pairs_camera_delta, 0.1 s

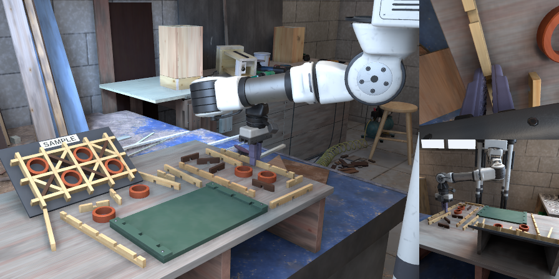R 147 70 1413, -1 95 31, -72 21 -66, 9. Base. Camera 515, 1 -95 -31

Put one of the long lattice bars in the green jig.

position x=+0 y=-6 z=-2 grip=-9 | base forward=+0 left=+0 turn_left=+0.0
